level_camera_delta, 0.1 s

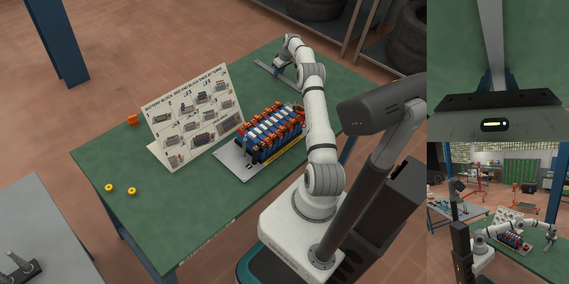R 329 1102 1402, -14 98 16, -78 -1 -63, 30. Base. Camera 1117, -1 76 65, 100 1 0

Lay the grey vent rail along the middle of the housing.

R500494500500500500491 B500500500
